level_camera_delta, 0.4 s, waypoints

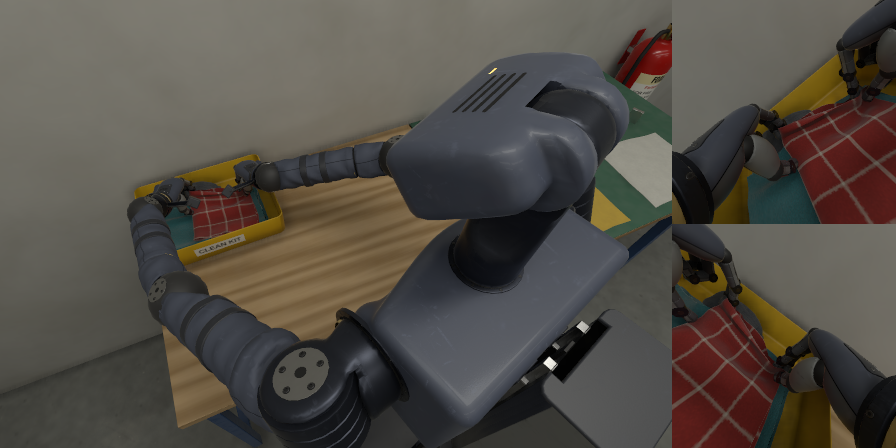R -278 832 732, -23 96 13, -52 -24 82, 0, tips 15 36 125, 24 50 126, 7 51 126, -10 43 56, -22 42 51. L -422 824 680, 7 95 29, 14 28 -95, 40, tips 15 -19 124, 24 -74 125, 6 -74 125, -10 -40 66, -22 -40 59. Base. Camera 875, -1 81 59, 100 1 0

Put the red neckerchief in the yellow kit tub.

R500503503500500500500t502519493i497490496m498490495r500500500l500500500 L499500502500500500501t500500500i499500501m500499500r500499500l500500500 B500500500
